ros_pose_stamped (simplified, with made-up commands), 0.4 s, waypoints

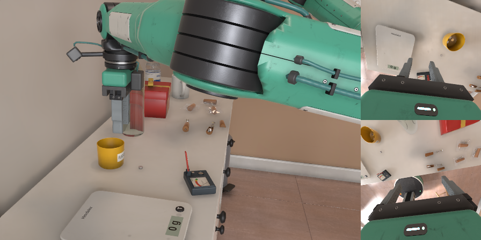R 558 -339 304, 0 0 -100, 0 -100 0, 110. L 680 19 167, 0 1 -100, 9 -100 -1, 46. Camera 442 701 441, 15 -93 -35, -98 -18 5
right_pose: {position: {x: 0.5576, y: -0.3390, z: 0.3037}, orientation: {x: -1.000, y: 0.001, z: 0.001, w: 0.001}}
right_gripper: {position: 0.1100}
left_pose: {position: {x: 0.6798, y: 0.0187, z: 0.1668}, orientation: {x: -0.999, y: -0.046, z: -0.001, w: 0.004}}
left_gripper: {position: 0.0460}

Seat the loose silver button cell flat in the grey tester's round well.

right_pose: {position: {x: 0.5575, y: -0.3388, z: 0.3038}, orientation: {x: -1.000, y: 0.001, z: 0.000, w: 0.000}}
left_pose: {position: {x: 0.6724, y: -0.0936, z: 0.0496}, orientation: {x: -0.996, y: -0.087, z: -0.002, w: 0.004}}
left_gripper: {position: 0.0259}
